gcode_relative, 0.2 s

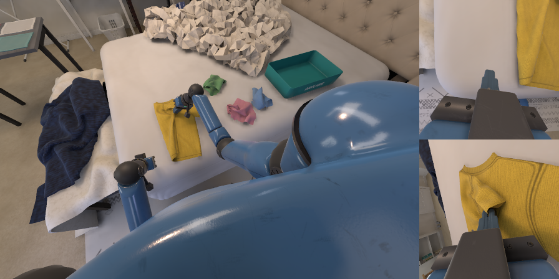R 677 -98 30, 39 51 -77, 0 -84 -55, 3. L 418 124 56, 49 -10 -87, -21 -98 0, 0. Base. Camera 88 -30 691, 42 -21 -88, -45 -89 0

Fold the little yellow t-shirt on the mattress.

T1 G91 G1 X-4.3 Y7.3 Z10.8 A-2.5 B0.2 C-1.2 S1.5
T2 G91 G1 X0.0 Y0.0 Z0.0 A0.0 B0.0 C0.0 S0.4
